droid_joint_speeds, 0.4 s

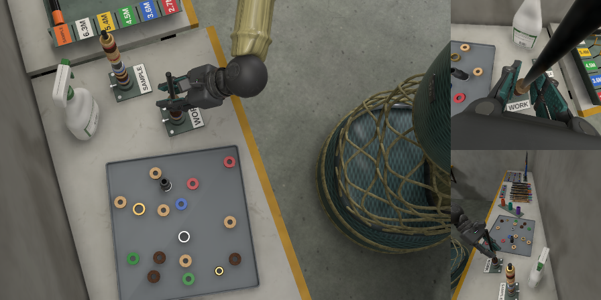R joints 98 28 77 115 47 80 96, 770 39 166, 71 0 -71, 0 -100 0, 28. Torso joints 532. Camera 642 452 1371, -1 -24 -97, -100 -8 2

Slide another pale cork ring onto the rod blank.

[-0.12, -0.02, -0.10, -0.03, -0.17, -0.05, 0.09, 1.00, 0.000]
